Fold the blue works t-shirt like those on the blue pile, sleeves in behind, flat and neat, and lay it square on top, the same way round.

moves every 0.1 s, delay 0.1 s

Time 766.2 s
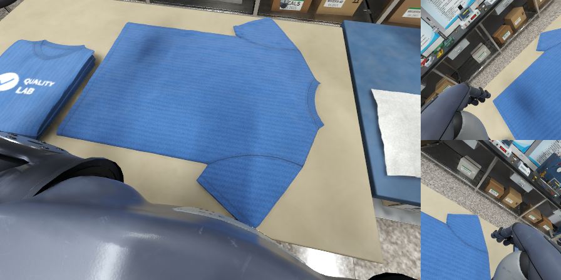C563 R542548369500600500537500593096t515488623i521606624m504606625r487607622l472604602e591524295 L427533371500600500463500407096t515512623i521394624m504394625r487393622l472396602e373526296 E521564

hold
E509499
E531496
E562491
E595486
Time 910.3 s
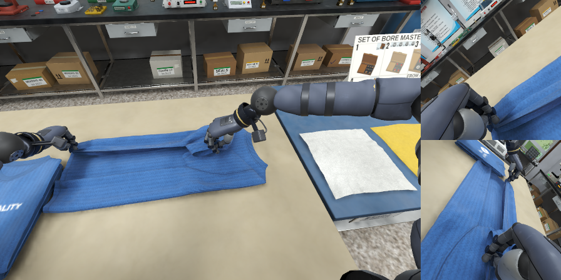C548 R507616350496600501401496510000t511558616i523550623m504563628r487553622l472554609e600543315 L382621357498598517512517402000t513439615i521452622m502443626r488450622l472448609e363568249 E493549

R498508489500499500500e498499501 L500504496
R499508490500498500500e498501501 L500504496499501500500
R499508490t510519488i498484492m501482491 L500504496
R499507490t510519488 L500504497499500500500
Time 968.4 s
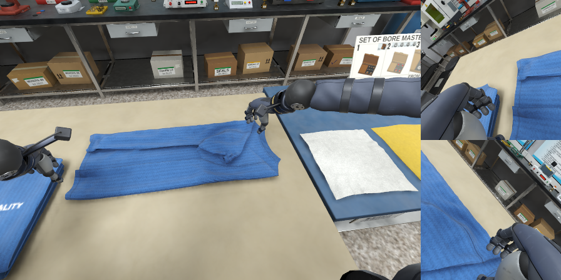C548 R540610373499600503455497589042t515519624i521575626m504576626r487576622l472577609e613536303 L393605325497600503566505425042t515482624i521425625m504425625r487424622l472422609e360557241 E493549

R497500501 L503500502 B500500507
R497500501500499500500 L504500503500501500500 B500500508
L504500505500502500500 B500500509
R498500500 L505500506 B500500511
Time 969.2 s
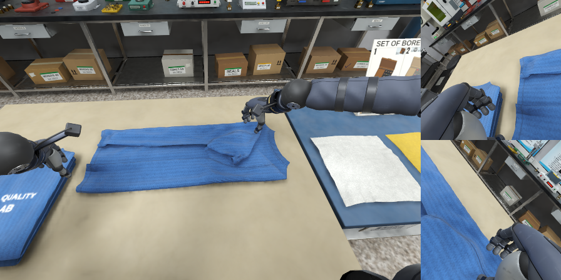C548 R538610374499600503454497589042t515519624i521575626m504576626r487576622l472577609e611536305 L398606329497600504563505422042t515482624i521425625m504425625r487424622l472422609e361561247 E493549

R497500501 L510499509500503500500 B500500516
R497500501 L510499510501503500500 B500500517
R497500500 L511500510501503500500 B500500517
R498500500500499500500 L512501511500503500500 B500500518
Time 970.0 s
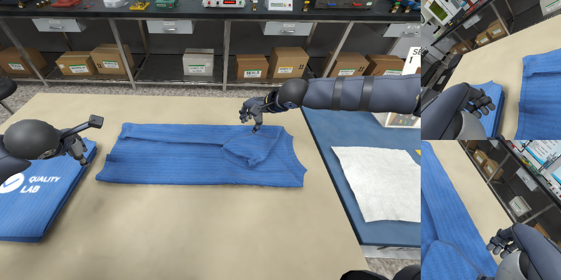C548 R536610374499600503452497588042t515519624i521575626m504576626r487576622l472577609e610536305 L408605339497600504555505417042t515482624i521425625m504425625r487424622l472422609e366569259 E493549

R498500500 L516500512500504500500 B500500522
R498499501 L517500513500504500500 B500500523
R499499501500499500500 L518500513500504500500 B500500523
R499500500 L518500513500505500500 B500500523
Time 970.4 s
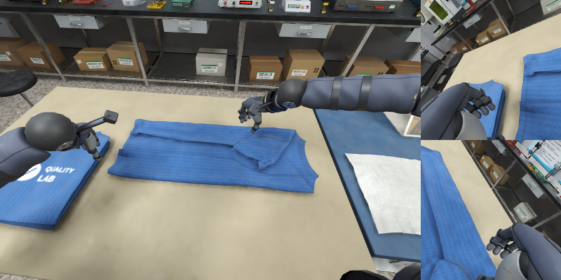C548 R535610374499600503452497588042t515519624i521575626m504576626r487576622l472577609e610536306 L416605344498600504550505414042t515482624i521425625m504425625r487424622l472422609e370573267 E493549

L519500513500505500500 B500500523
R499500500 L520499512501504500500 B500500524
L520500512500504500500e509502517 B500500524
R499500500 L520500512500505500500 B500500524
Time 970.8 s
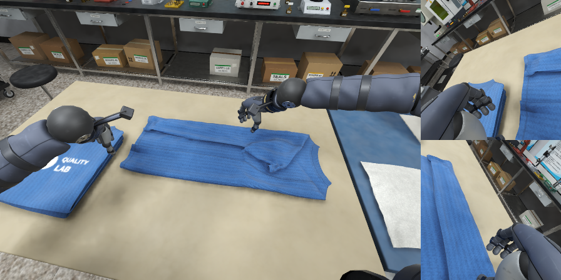C548 R534610374498600503451497587042t515519624i521575626m504576626r487576622l472577609e610536306 L424605349498600504544505410042t515482624i521425625m504425625r487424622l472422609e375576275 E493549

L521499513500505500500 B500500524
R499499500 L521500512500505500500 B500500525
R499500500 L521500511501505500500 B500500525
L522500511501505500500 B500500525
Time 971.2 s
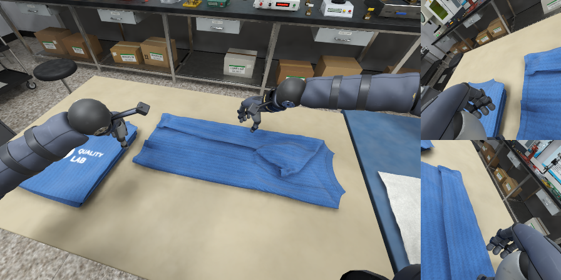C548 R534610374498600503452497587042t515519624i521575626m504576626r487576622l472577609e609536306 L433605355498600504537505407042t515482624i521425625m504425625r487424622l472422609e380577282 E493549

L522500511500505500500 B500500525
L523500510500505500500 B500500524
R501500500 L523500510500504500500 B500500524
L523499509500504500500 B500500524
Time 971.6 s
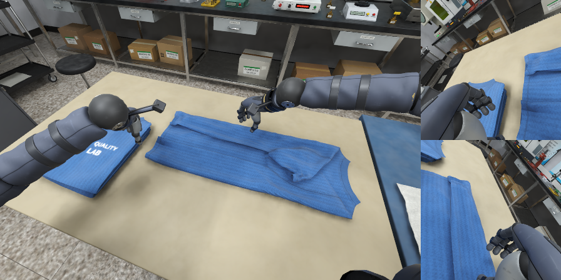C548 R534610374499600503452497587042t515519624i521575626m504576626r487576622l472577609e609536306 L444605359498600505530505405042t515482624i521425625m504425625r487424622l472422609e387578289 E493549

L522499509500505500500 B500500523
R501499499 L522500508500505499500 B500500523
L522500507500505499500 B500500523
R501500500 L522500507501505500500e514498512 B500500522
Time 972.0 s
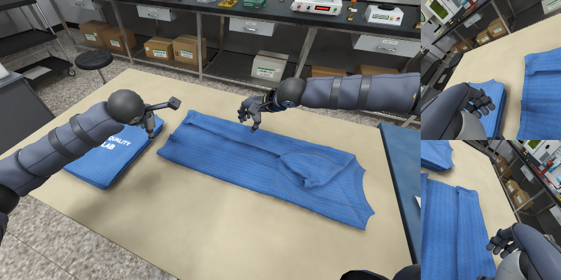C548 R534610374499600503452497587042t515519624i521575626m504576626r487576622l472577609e610536306 L454605363499600504523504403042t515482624i521425625m504425625r487424622l472422609e394579295 E493549

R501500500 L522500507501504500500e513497512 B500500521
R502500499 L522500506500504500500 B500500521
R502500499 L521500505500504500500 B500500520
R502500500500501500500 L520499505500504500500 B500500519
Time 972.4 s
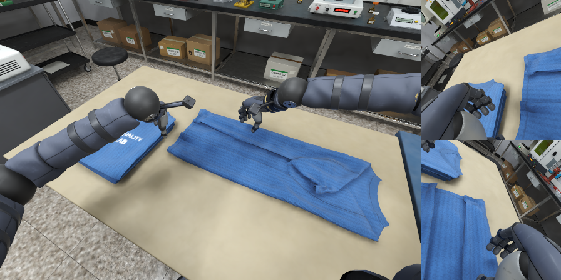C548 R535610374498600503452497587042t515519624i521575626m504576626r487576622l472577609e610536306 L463605366499600505516505401042t515482624i521425625m504425625r487424622l472422609e400579300 E493549

L519499505500504500500 B500500518
R501500499 L519500504500504500500 B500500518
R502500499 L518500504500504500500 B500500517
L517500504500504500500 B500500516
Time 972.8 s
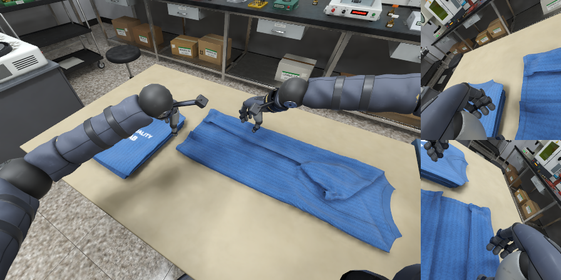C548 R536610374499600503452497588042t515519624i521575626m504576626r487576622l472577609e610536306 L472605368499600505510505401042t515482624i521425625m504425625r487424622l472422609e406579303 E493549

R502499499 L517500503500503500500 B500500515
R503499499500501500500 L516500502500503500500 B500500514
R503500499 L515500502501503499500 B500500513
R502500499 L514500502501503499500 B500500512
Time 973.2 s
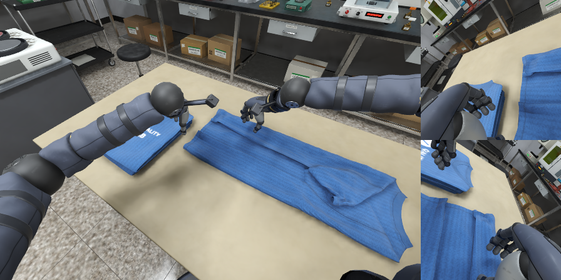C548 R537610374499600503453497588042t515519624i521575626m504576626r487576622l472577609e611536305 L479605369499600505505505400042t515482624i521425625m504425625r487424622l472422609e411579306 E493549

R502500499 L513500502500503500500 B500500510
R502500500 L512499501 B500500509
R503500500500501500500 L511499501500502500500 B500500508
R503500499 L509500501500502500500 B500500508
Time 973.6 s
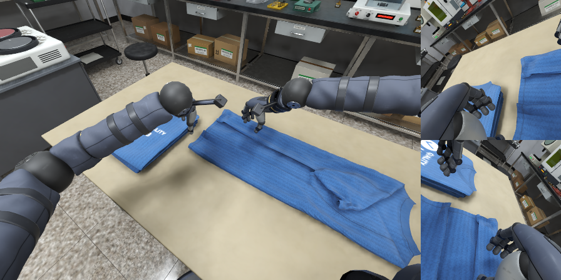C548 R538610374499600503453497588042t515519624i521575626m504576626r487576622l472577609e611536305 L485605369500600505502505400042t515482624i521425625m504425625r487424622l472422609e415579307 E493549

R502499499 L508500501500502500500 B500500506
R502499499 L507500501 B500500505
R503500499500501500500e502498498 L506500500500501500500 B500500504
R504500499e502498498 L505500500
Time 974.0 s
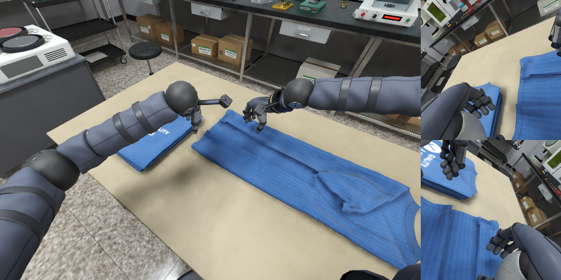C548 R539610373499600503454497589042t515519624i521575626m504576626r487576622l472577609e612537304 L488605370500600505499505400042t515482624i521425625m504425625r487424622l472422609e418579308 E493549

R503500499e502498498 L504499500500501500500
R503500499 L504500500
R503500500500501500500 L503500500
hold
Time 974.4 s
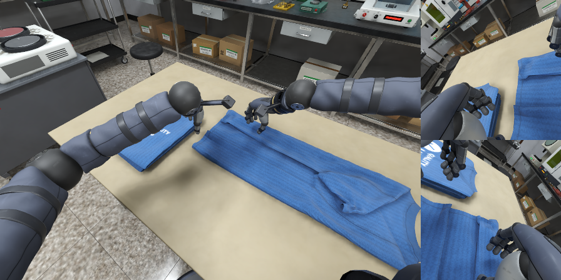C548 R540610373499600503455497589042t515519624i521575626m504576626r487576622l472577609e613536303 L490605370500600505498505400042t515482624i521425625m504425625r487424622l472422609e419579308 E493549

hold
R497500505500499500500t500501500i500499500m500499500r500499500l500499500 L500500499500497500500t500499500i500501500m500501500r500501500l500501500
R495500511500497500500 L500500498500494500500
R494500516500496500500 L501501498500491500500
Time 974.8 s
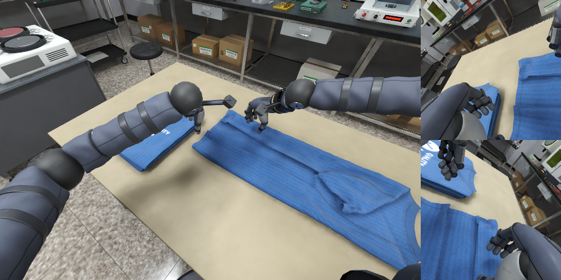C548 R540610375499600503454497589041t515519624i521575626m504575626r487576622l472577609e612536304 L491605370500600505501505400041t515481624i521425625m504425625r487425622l472422609e420579309 E493549

R493500519500496500500 L501502498499489500500
R491501521500495500500 L501503497499488500500
R490501522500494500500 L501503497500487500500
R489501524500494500500 L501504497500486500500
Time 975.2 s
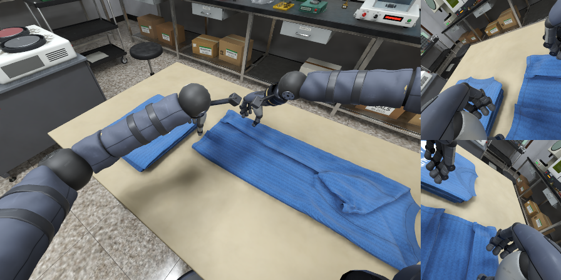C548 R537611383499600502448497585040t515520624i521574625m504575626r487575622l472577609e607537309 L491606369499600504518504402040t515481624i521425625m504426625r487425622l472423609e424580309 E493549

R490502525500494500500e480505515 L500506497499485500500
R490503525500493500500e480507514 L500507497499484500500
R489503525501493500500 L500507498500484500500
R489504524501493500500 L500508498500485500500
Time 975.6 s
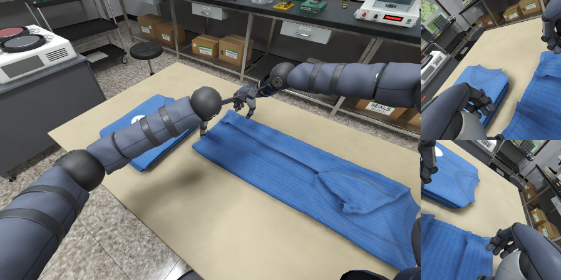C548 R532612394498600502440498580040t515520624i521574625m504575626r487575622l472577609e598539316 L491609367499600503541503409040t515481624i521425625m504426625r487425622l472423609e430582310 E493549

R490505523500493500500 L500509498499485500500
R491507522500494500500 L499511499499485500500
R491509520501494499500 L500512499500486500500
R492511517501494499500 L500513499500488500500e510503499
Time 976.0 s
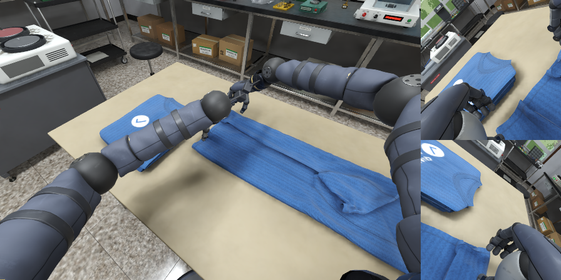C548 R528614404498600501432498573040t515520624i521574625m504575626r487575622l472577609e589547321 L491614367498600502560502420040t515481624i521425625m504426625r487425622l472423609e436584309 E493549

R492511515500495500500 L499513499500489500500
R494510513500496500500 L499512500500490500500
R495509509500497500500 L500510500500493500500
R497505505 L500505499500496500500
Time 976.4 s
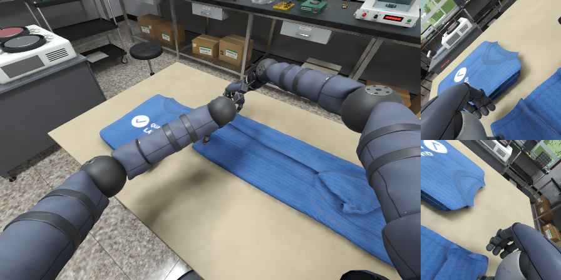C548 R525619411498600501427498568040t515520624i521574625m504575626r487575622l472577609e579554325 L491619367498600501572502431040t515481624i521425625m504426625r487425622l472423609e441586309 E493549

L500501499
hold
hold
R500502500 L500502500
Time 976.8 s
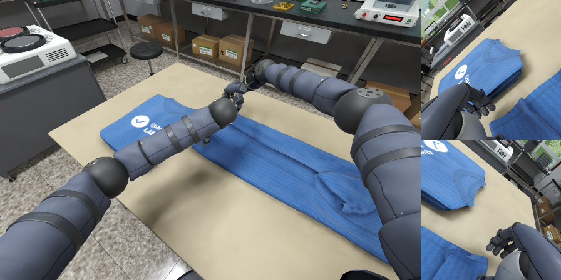C548 R524620411498600501426498567040t515520624i521574625m504575626r487575622l472577609e576556326 L490620366498600501574502433040t515481624i521425625m504426625r487425622l472423609e442586308 E493549

R500505499 L500505500
R499507499 L500507500
R499508499 L499508500
R499509498 L499509499
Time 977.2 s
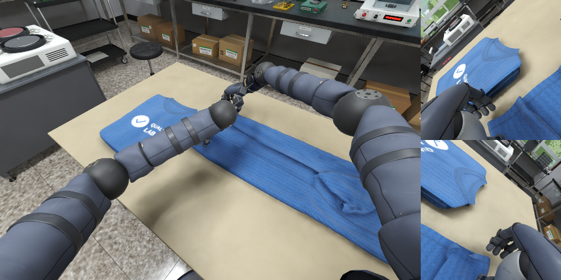C548 R524622411498600501426498568040t515520624i521574625m504575626r487575622l472577609e576557326 L491622367498600501574502433040t515481624i521425625m504426625r487425622l472423609e442587308 E493549

R500510498 L499510499
R500509499 L499510500
R499508499 L499508500
R499507499 L500507500
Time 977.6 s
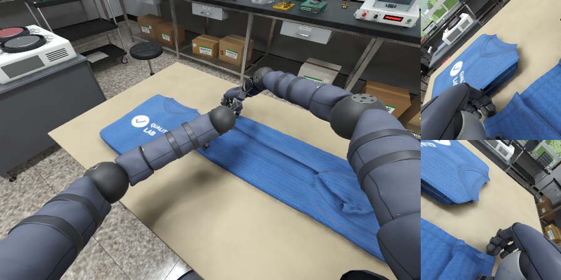C548 R524626411498600501426498567040t515520624i521574625m504575626r487575622l472577609e575560325 L490627366498600501574502433040t515481624i521425625m504426625r487425622l472423609e441589307 E493549

R499506499 L500505499
L500503499
hold
hold
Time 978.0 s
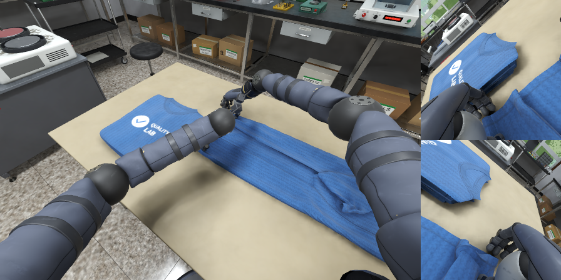C548 R524628411498600501426498568040t515520624i521574625m504575626r487575622l472577609e575561326 L490628366498600502574502433040t515480624i521425625m504426625r487425622l472423609e441590307 E493549

R500503500499500499500 L499502501499500498500
R500502500498500497500i500499500m500499500r500497500l500497500 L499502501498500497500r500503500l501503500
R500502500t501506499i500496499m500498499r500493500l500494500 L500501500t500493499i500504499m500502499r500506500l501506500
R501502499t500503500i500496500m500496500r500496500l500497500 L501501499499500500500t500497500i500503500m500503500r500503500l500504500
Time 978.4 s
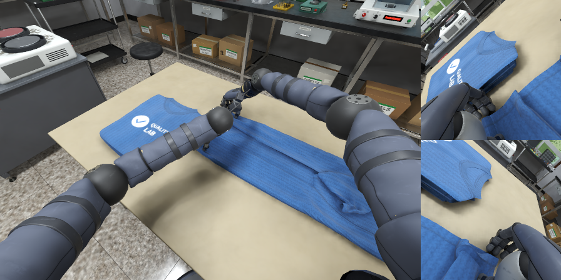C548 R524628411501600499426501568039t515520624i521574625m504574626r487574622l472575609e574560326 L490628366501600500574499433040t515480624i521425625m504426625r487427622l472424609e441590306 E493549

Rt501508498i500496499m500497499r500496500l501496500 L502501498t500493499i500504500m500502500r500504500l500504500
R502501498t502523494i500489498m500494499r500497500 L502501498t502479495i500511498m500506499l500503500
R502501498t504537486i500480494m500489497r500496500l500496500 L502501499t504465487i499519495m500510497r500504500l500503500
R502501499500500501500t504536485i499480494m500489497e503497500 L502501499t504463483i499521493m500513496r500504500l500504500
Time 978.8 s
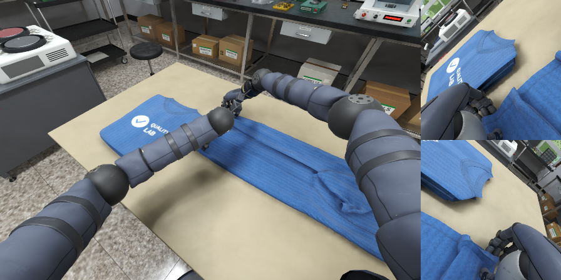C548 R524628410501600499426501568018t516534621i521565624m504569624r487568622l473570609e574560326 L491628366501600499574499433020t516467622i521434624m504431625r487431622l473430609e441591306 E493549

R502500499t503523489i499485495m500490497r500495500l500495500 L502500499501500501500t503475488i499516495m500511497r500505500l500505500
R502499499501500501500t502513494i499488496m500493498r500494500l500494500 L502499498t502485493r500505500l500505500
R502499498t502509497i500488497m500495500r500494500l500494500 L502500498501500501500t502486494m501506499r500505500l500505500e499496502
R502500498501500501500t501506498i500489497r500495500l500495500 L502500498t502487494i500515495m501506499r500505500l500505500e498494504
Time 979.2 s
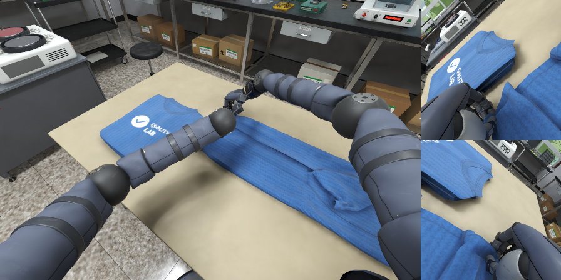C548 R525628409500600500426500567000t516550617i520560623m504560623r487562622l472564609e576559325 L492628365500600500574500433000t517452618i520438624m504439623r487437622l472435609e442591306 E493549

R501500499501500501500t501505499i500489497r500496500l500496500 L501500499501500501500t501489496i500514496e498494503
R502500499501500501500t500504499i499490497m500496499r500496500l500496500 L501500499t502487494i500516495m500507498r500503500l500503500e499495503
R502500498501500501500t500503499 L502501498501500501500i500517495m500507498r500503500l500503500
R502500498501500501500t501507498i499488496m500495499 L502501498t502482491i500519493m500508497
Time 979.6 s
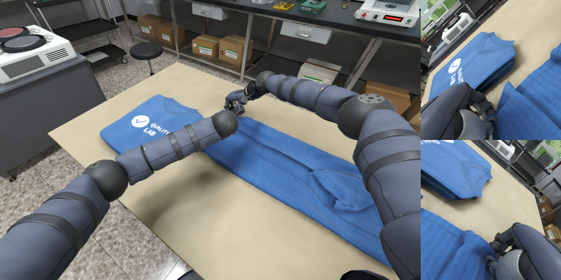C548 R526628409498600502426498567000t517549618i521560625m504559624r487557622l472559609e579559325 L492628364499600502574502433000t517452619i520439625m504440624r487442622l472440609e441588307 E493549

R502500498501500501500t502516492i500483493m500493497 L503500498501500501500t503479489i500521492m500509497r500502500l500502500
R502500499501500501500t503519489i500481492m501492496r500499500l501499500 L502501498501500502500t503477487i500522491m501510496r500502500l500502500e501495503
R502501498501500502500t503522487i499478491m501490496r500498500l500498500 L502501498t503476486i499524490m501511496e500493504
R502501498501500502500t503522487 L501500499501500501500t502475486r500502500l500502500e500494503
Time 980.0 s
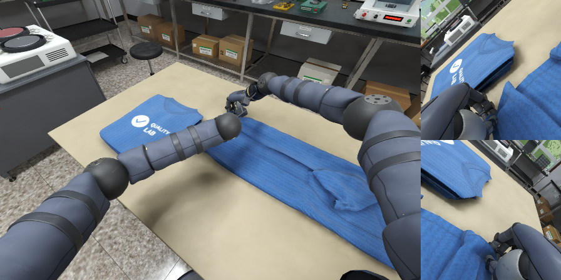C548 R527628408497600503426495567000t518550618i523559625m504558623r487556622l472558609e581559324 L493628364496600504574505433000t519452619i523439626m504442624r487444622l472442609e442587308 E493549

R502500498501500502500 L502501498501500501500t501475485m500510496r500502500e501495502
R502500498501500501500t502523486i496478490m500490496r500498500l500498500 L502501498501500502500i488520491m500511495r500502500l500502500e501495502
R502501499501500501500i496477490 Lt502477486i488520492r500503500l501502500e501496502
Rt502523486 Li491522490m501512494
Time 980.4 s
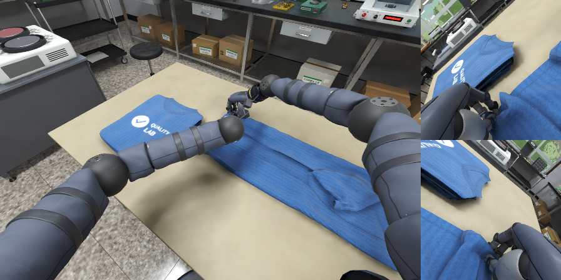C548 R527628407494600505426492567000t518551618i524559625m504556624r487554622l472556609e584560323 L494628363494600505574508433000t516448618i524440626m503442625r487447622l472444609e442585309 E493549

Rt503523486m501491496r500499500l501499500 L499501500500500500500i499528488l500502500
Ri498476490m501490496 Lm502513494
Rt504524485i498476489r500499500 Lt502478486l500501500
Ri498475489l500499500
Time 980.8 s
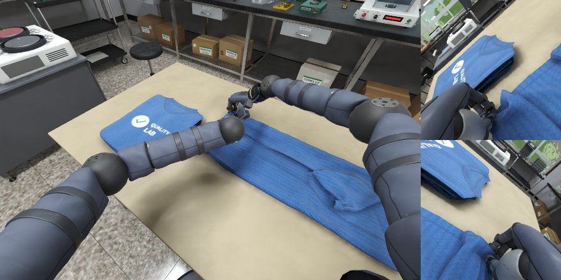C548 R528628407494600505426492567000t517550619i521559626m503555624r487552622l473554609e584560323 L494628363494600506574508433000t517448618i522437627m504444625r487449622l472447609e442584309 E493549

Rt504525485r500499500
Rm502490495l500499500
hold
Rt503525484r500499500l500499500
Ri496474488
hold
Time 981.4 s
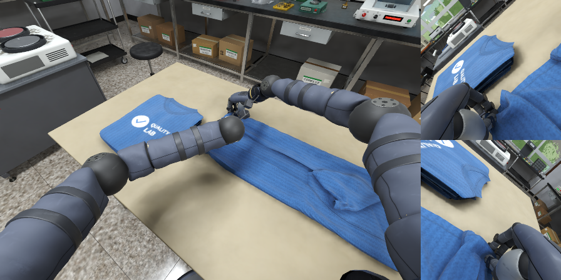C548 R528628407494600505426492567000t518551619i523559626m504555625r487551622l472553609e584560323 L494628363494600505574508433000t517448618i522437627m504444625r487449622l472447609e442584309 E493549

hold
R499501500
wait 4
R500496501 L500497500
R499492501 L500492500e498491504
R499488501501500501500 L499488501501500501500t503477486e497485507
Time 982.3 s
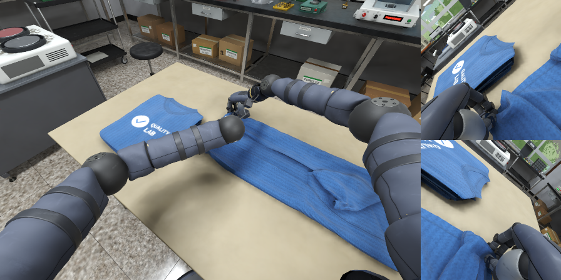C548 R527627407494600505426492567000t518551619i524559626m504555625r487551622l472552609e584560322 L494627363494600505574508433000t517448618i522437627m504444625r487449622l472447609e442584309 E493549

R500485500 L499485501e498487506
R500482501501500501500 L499483500501500501500i498529487e499490504
R499481501501500501500 L499481500501500501500t503477485i498530487m501512494r500501500l500501500e499490504
R498481501502500502500 L498481501501500502500e499486505
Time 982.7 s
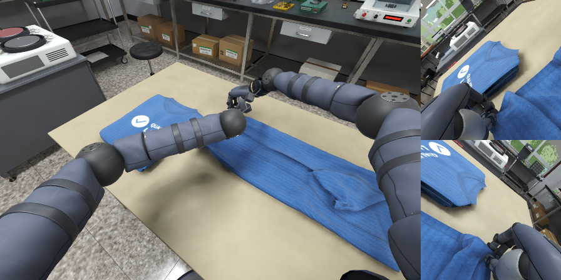C548 R527621408492599507426490567000t518551619i524559626m504555625r487551622l472552609e586557322 L493621363492599507573510433000t517447618i522437627m504444625r487449622l472447609e441579312 E493549

R498481502503500503500 L498481501502500503500e497481506
R498481502503500503500 L497481502503500503500e498481506
R498482502502500503500 L496482502503500503500e498479506
R496483503502500503500 L496483502502500503500e499478506
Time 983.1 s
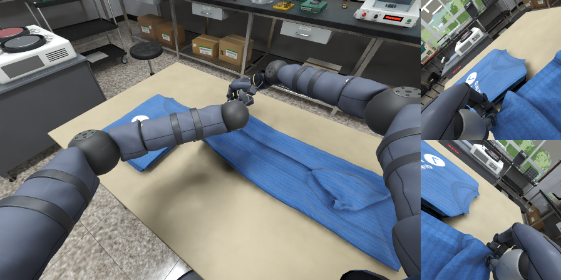C548 R526612409489599511427485566000t518551619i524559626m504555625r487551622l472552609e588553321 L492612364489599511573515433000t518447618i522437627m504444625r487450622l472448609e440572314 E493549

R496485503502500503500 L496485502502500503500e499479505
R497488502502500502500 L497488501e498484503
R498490502502500501500 L497490501501500501500e498489502
R499494501501500501500 L498494501e499494501
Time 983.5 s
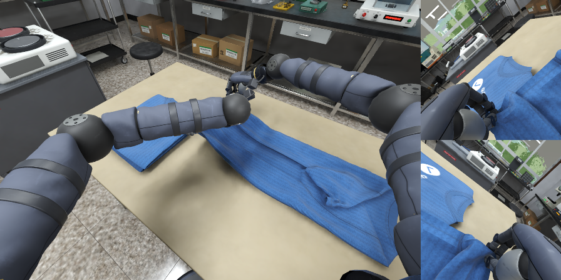C548 R524606410485598513427480566000t518551619i524559626m504555625r487551622l472552609e589551321 L491606365485598513572520434000t518447618i522437627m504444625r487450622l472448609e440563316 E493549

hold
hold
hold
hold
hold
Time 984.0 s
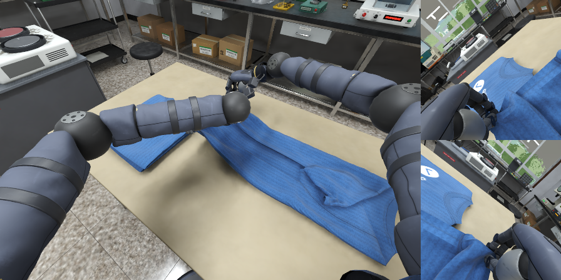C548 R524605410484598514428479566000t518551619i524559626m504555625r487551622l472552609e589551321 L490605365485598514572520434000t518447618i522437627m504444625r487450622l472448609e439561317 E493549

R498496501501500501500 L498496501
R496492502 L496492502501500501500e498487502
R495489503502500502500 L494489504e495481502
R494487504503500503500 L494487504e496479502
R493486505503500503500 L493485504e497477502
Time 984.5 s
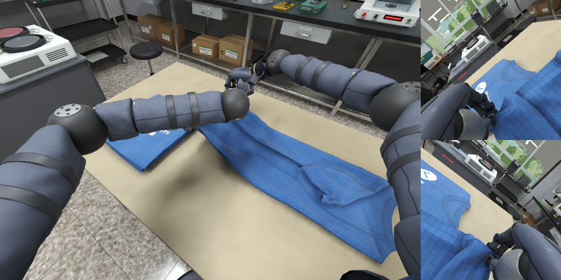C548 R523602411483597516428477565000t518551619i524559626m504555625r487551622l472552609e589550321 L489602366484598515572522434000t518447618i522437627m504444625r487450622l472448609e438557317 E493549

R492484505503500503500 L493484505e496476501
R492482505503500504500 L491482506501500501500e496476500
R492481505503500504500 L491481506e496473499
R492481506504500504500 L491481506e496473498
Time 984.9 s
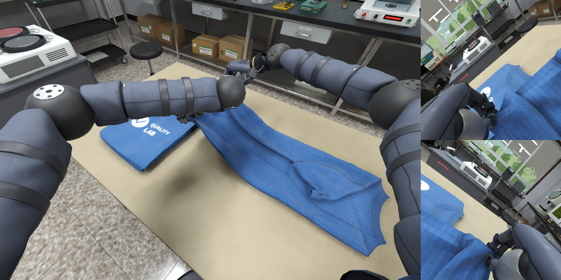C548 R520596413478595520429470564000t518551619i524559626m504555625r487551622l472552609e588550322 L486596369484597515572522434000t518447618i522437627m504444625r487450622l472448609e436547317 E493549

R491479507504500504500 L491479507e495475497
R491478507504500505500 L490477507500500501500e495475496
R490478506504500505500 L489478507e495479496
R491478506504501504500 L490477507501499501500
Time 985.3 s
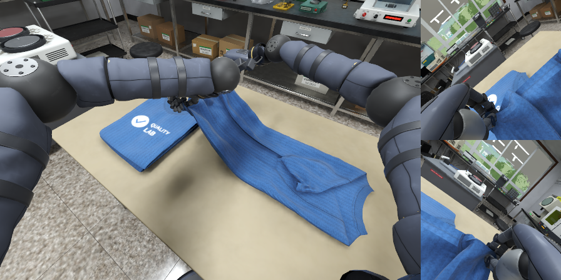C548 R516586417472592526431462562000t518551619i524559626m504555625r487551622l472552609e587548322 L482586372483597516571523434000t518447618i522437627m504444625r487450622l472448609e434535316 E493549

R490478507503500504500 L490477507
R490478507503500503500 L490477506
R491479506503500503500 L490478506501500501500
R491477506503500503500 L490478507
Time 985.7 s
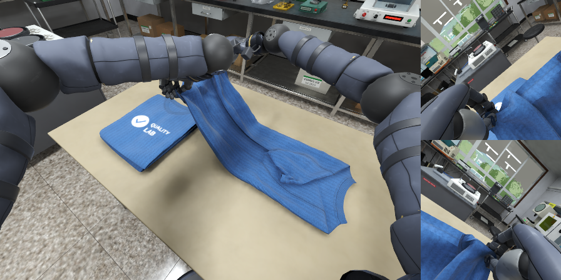C548 R511577420467589530434455560000t518551619i524559626m504555625r487551622l472552609e583547324 L477576375482597516572524435000t518447618i522437627m504444625r487450622l472448609e432529315 E493549

R492478506502500503500 L491478507
R492479506502500503500 L492480506
R491481505503500502500 L492481505501500501500
R492482505503500502500e492492502 L492482505e498488496
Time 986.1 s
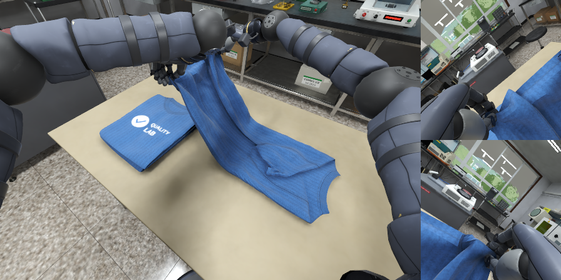C548 R507567423463587533436450558000t518551619i524559626m504555625r487551622l472552609e579545325 L473567378481597517572526435000t518447618i522437627m504444625r487450622l472448609e430525314 E493549

R493483505502500502500 L493482505
R495484504502501502500 L494483504
R495486504502501502500 L494486504501500500500
R495488503501500502500 L495488503
